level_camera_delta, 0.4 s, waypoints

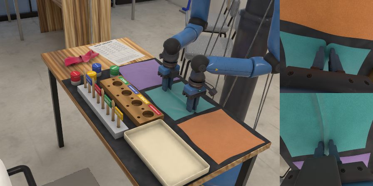R 176 777 1220, 0 100 1, -85 0 -53, 17. L 275 777 1060, 0 100 0, -85 0 -53, 17. Base. Camera 790, 3 56 83, 100 -6 0

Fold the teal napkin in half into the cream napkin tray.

R499500499500500500503 L500500500500500500503 B500500500
